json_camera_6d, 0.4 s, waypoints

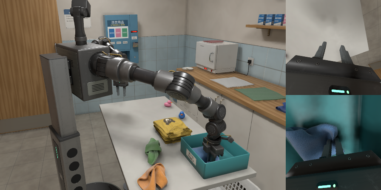R 344 341 1138, 0 91 40, 31 38 -87, 13. L -170 -5 1774, 2 94 34, -92 -11 38, 44. Base. Camera 1533, -2 -94 -34
{"right": {"position": [0.344, 0.341, 1.138], "rotation": [0.952, -0.126, 0.280, 0.307, 0.384, -0.871], "gripper": 0.013}, "left": {"position": [-0.170, -0.005, 1.774], "rotation": [-0.397, 0.317, -0.861, -0.918, -0.113, 0.381], "gripper": 0.044}, "base": [0.000, 0.000, 0.000]}

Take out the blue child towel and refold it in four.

{"right": {"position": [0.343, 0.342, 1.141], "rotation": [0.952, -0.118, 0.282, 0.306, 0.380, -0.873], "gripper": 0.008}, "left": {"position": [-0.169, -0.005, 1.774], "rotation": [-0.397, 0.317, -0.861, -0.918, -0.114, 0.381], "gripper": 0.044}, "base": [0.000, 0.000, 0.000]}
